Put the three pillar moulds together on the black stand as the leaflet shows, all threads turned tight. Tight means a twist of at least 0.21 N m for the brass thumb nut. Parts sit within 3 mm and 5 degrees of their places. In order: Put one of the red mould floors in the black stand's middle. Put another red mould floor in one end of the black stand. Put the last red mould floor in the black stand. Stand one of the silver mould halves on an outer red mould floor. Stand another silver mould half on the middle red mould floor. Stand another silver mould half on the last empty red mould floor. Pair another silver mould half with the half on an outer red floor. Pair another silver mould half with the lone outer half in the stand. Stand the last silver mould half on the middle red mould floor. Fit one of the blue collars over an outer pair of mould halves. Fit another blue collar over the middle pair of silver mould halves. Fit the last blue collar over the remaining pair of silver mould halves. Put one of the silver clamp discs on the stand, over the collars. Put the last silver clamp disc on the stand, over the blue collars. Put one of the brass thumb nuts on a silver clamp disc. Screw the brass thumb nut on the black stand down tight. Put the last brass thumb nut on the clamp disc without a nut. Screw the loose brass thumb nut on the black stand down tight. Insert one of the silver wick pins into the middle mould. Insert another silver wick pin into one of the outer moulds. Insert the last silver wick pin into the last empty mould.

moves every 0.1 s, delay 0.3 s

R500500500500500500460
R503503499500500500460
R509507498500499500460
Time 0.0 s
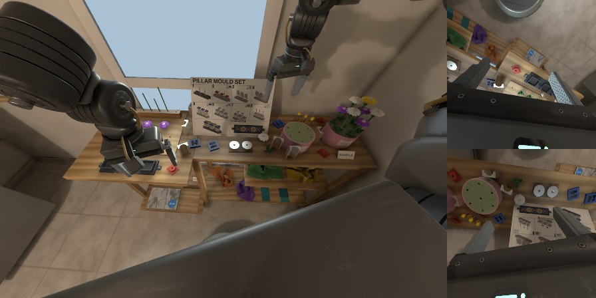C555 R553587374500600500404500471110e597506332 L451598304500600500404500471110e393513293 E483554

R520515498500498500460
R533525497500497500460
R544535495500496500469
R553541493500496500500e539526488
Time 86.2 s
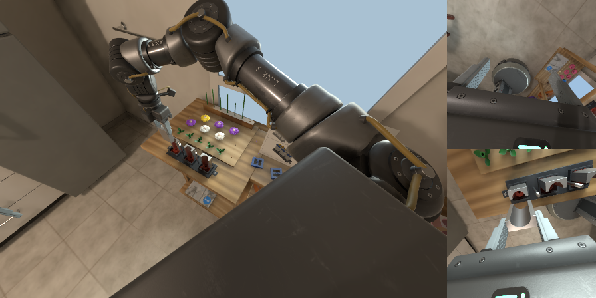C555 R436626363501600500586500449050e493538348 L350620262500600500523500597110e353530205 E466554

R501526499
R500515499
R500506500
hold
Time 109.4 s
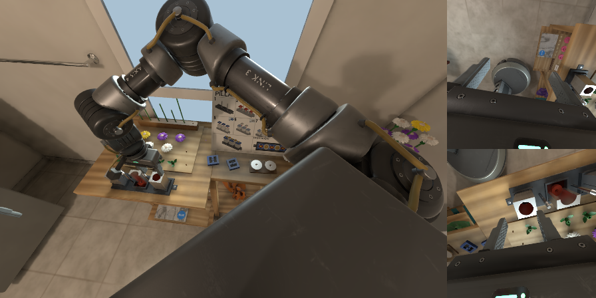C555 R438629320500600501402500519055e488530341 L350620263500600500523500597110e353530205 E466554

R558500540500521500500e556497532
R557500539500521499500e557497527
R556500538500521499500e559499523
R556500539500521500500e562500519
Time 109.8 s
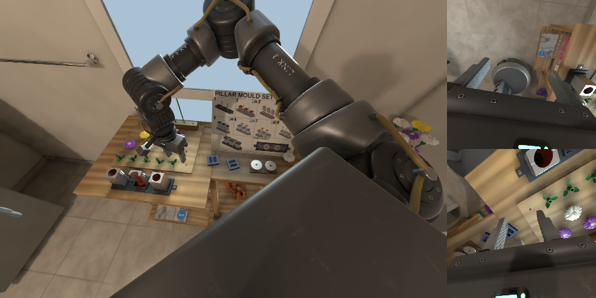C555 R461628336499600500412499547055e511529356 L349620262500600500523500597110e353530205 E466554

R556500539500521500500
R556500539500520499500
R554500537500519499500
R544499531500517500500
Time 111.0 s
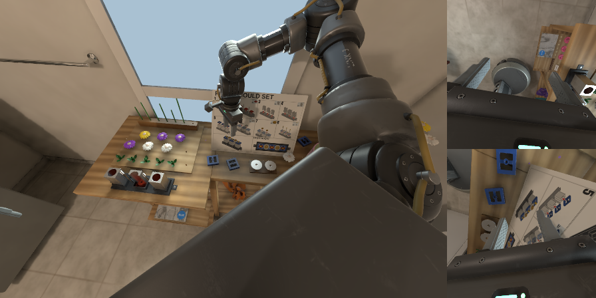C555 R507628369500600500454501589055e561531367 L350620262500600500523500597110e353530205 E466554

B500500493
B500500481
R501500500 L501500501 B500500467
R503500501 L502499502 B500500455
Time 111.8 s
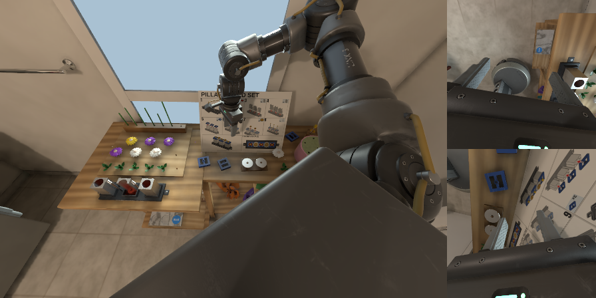C555 R507628369500600500454501589055e561531367 L350620263500600500523500597110e353530205 E466554

B500500427
B500500427
B500500431
B500500438
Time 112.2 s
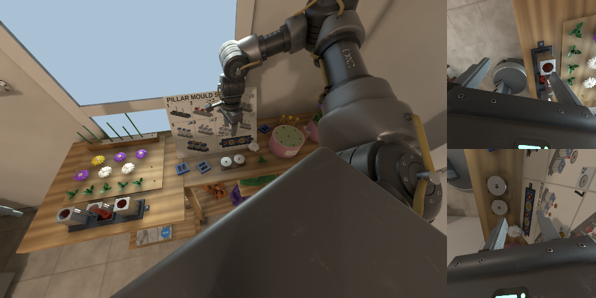C555 R507628369500600500454500589055e562531367 L350620263500600500523500597110e353530205 E466554

B500500448
B500500458
L499500498 B500500470
R498500499 B500500483
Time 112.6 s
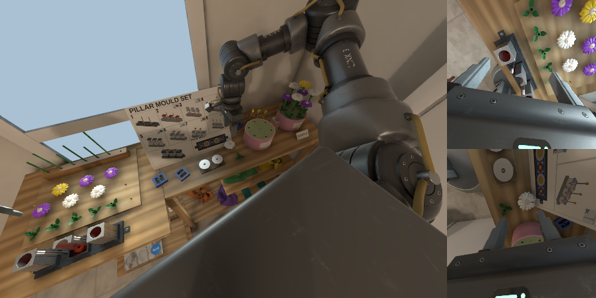C555 R507628369500600500454500589055e561531367 L350619263500600500523500597110e353530205 E466554

L499500498
R498499499
hold
hold
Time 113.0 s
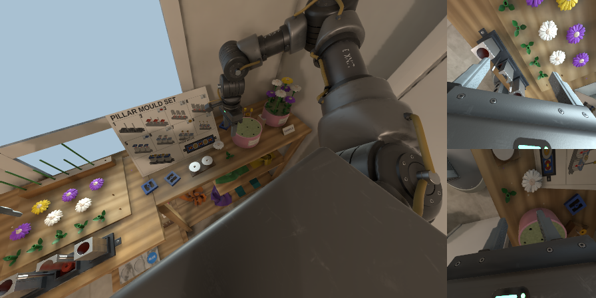C555 R507628369500600500453500589055e561531367 L350619262500600500523500597110e353530205 E466554

hold
hold
R506500505500500500511
R512500511501500499500
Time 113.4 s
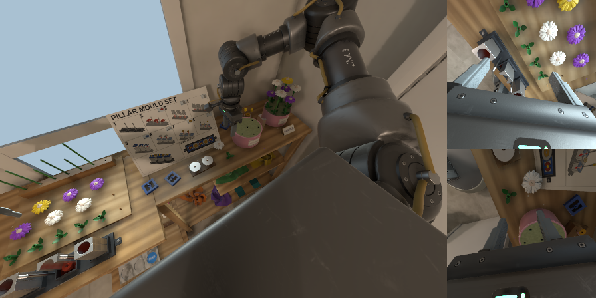C555 R507628369500600500453500589055e561531367 L350620262500600500523500597110e353530205 E466554

R523500521501500498500
R533500530502500497500
R543500538502501496500
R547500542502501496500e523500495
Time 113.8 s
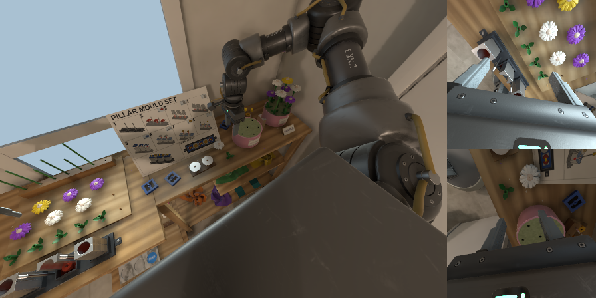C555 R512628374502600500453500588066e565532367 L350620263500600500523500597110e353530205 E466554

R549500544503500495500e519499495
R548500543503500495500
R547505542503500495500
R544511541503500495500e509515501
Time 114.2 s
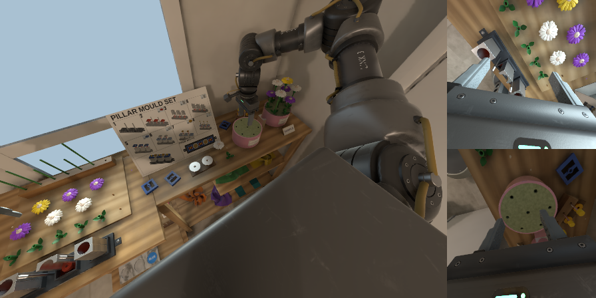C555 R531628391508600504454500589066e575532365 L350619262500600500523500597110e353530205 E466554

R537521534502500496500e505521503
R528528525502501497500e501523504
R516525514e500519503
R505516506e500515502
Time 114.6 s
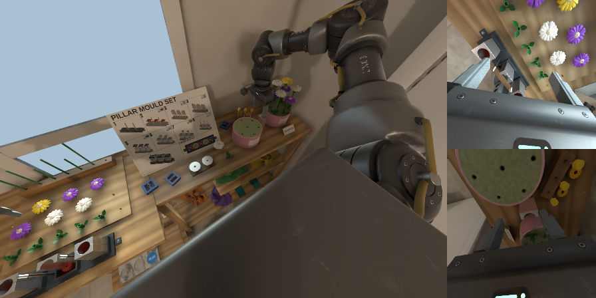C555 R550633408514599506454501589066e579538365 L350620262500600500523500597110e353530205 E466554

R500507501
hold
hold
hold
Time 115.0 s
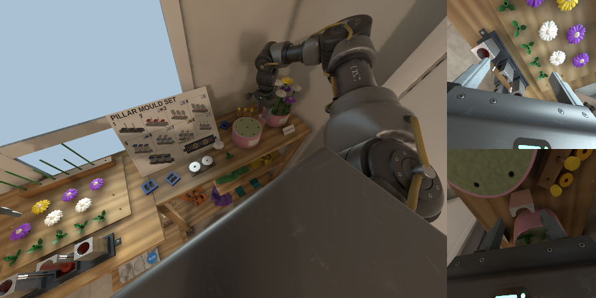C555 R554640412515599507455500589066e579544366 L350619262500600500523500597110e353530205 E466554

R500505501500499500500
R499511502500498500500
R499519502
R499524501
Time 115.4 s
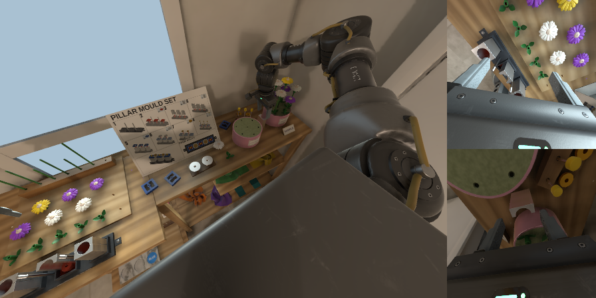C555 R554640412515598508455500589066e579544366 L350619262500600500523500597110e353530205 E466554

R500521500
R500513500500500500470
R500506500
R500503499
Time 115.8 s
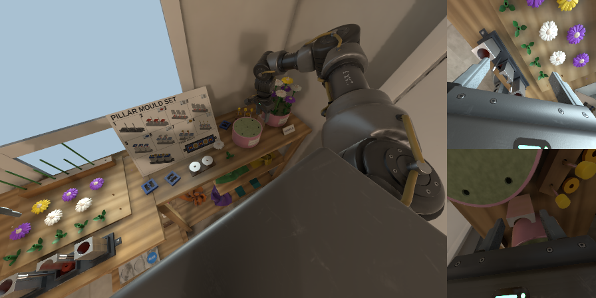C555 R554649413516598508453500588066e577549367 L350619262500600500523500597110e353530205 E466554

hold
R500500500
hold
hold
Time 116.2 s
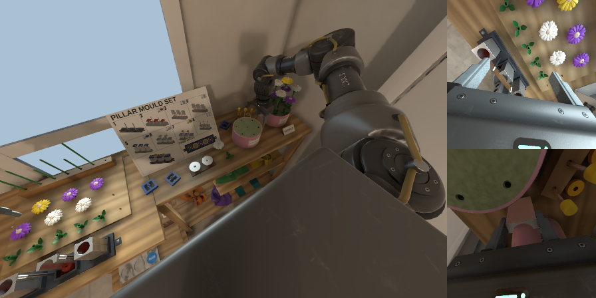C555 R554652413516598508453500588050e576551367 L350619262500600500523500597110e353530205 E466554

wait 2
R500492500
R500481500
R500466500
R499453499
R495447496500499500500
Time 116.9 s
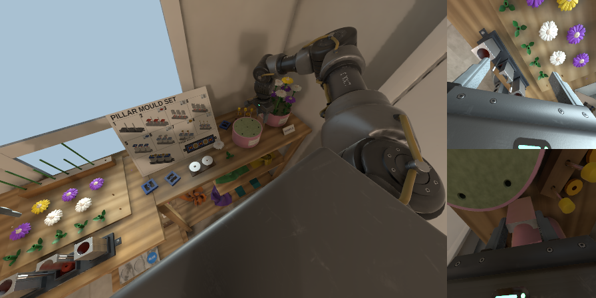C555 R554648413515598508453500588050e577549367 L350619262500600500523500597110e353530205 E466554

R489446492499497500500
R476449486499494501500e497469495
R462454478499492502500e490466495
R451467471499490502500e481467496
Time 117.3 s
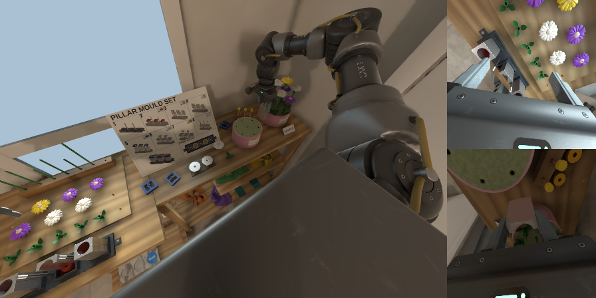C555 R552630412515599508452500588050e580541365 L350619262500600500523500597110e353530205 E466554

R445481467498488502500e475476499
R442492465497487502500e471485502
R442499465497487502500
R442501465497487503500
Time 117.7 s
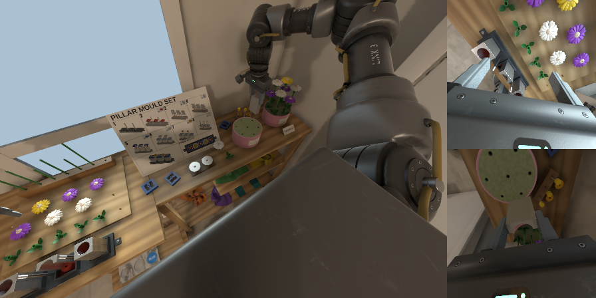C555 R535613402511599509441499581050e576527363 L350619262500600500523500597110e353530205 E466554

R442501465497487503500
R441500464497487503500
R442500464497487502500
R442499464498487502500e453496497
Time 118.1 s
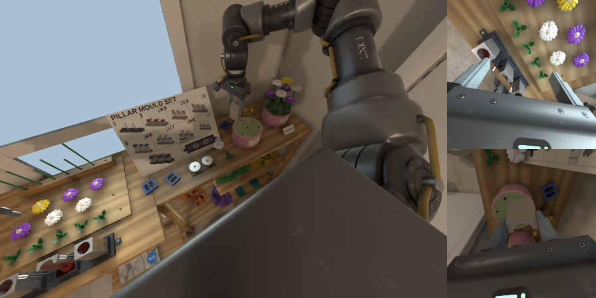C555 R507612384506600507425500566050e558522364 L350619262500600500523500597110e353530205 E466554

R443500464497487502500e452496494
R444500465497488502500e452498491
R447500467497488502500
R456499473498490502500
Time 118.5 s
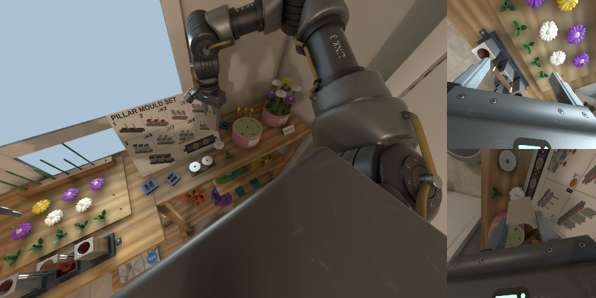C555 R482612369503600504413500550050e538521363 L350620262500600500523500597110e353530205 E466554

R468499480499493501500
R483500488499496501500
R493500495
hold
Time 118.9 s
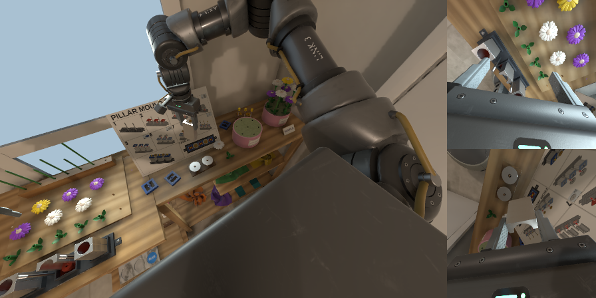C555 R465612358501600501407500538050e524521359 L350619262500600500523500597110e353530205 E466554

hold
R500499500
hold
hold
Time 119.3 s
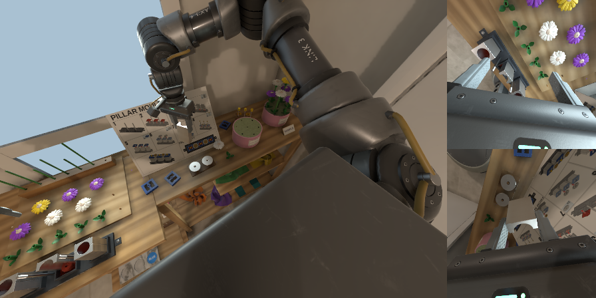C555 R461612355500600500406500535050e519521358 L350619262500600500523500597110e353530205 E466554

B500500505
B500500515
B500500527
L499500498 B500500537
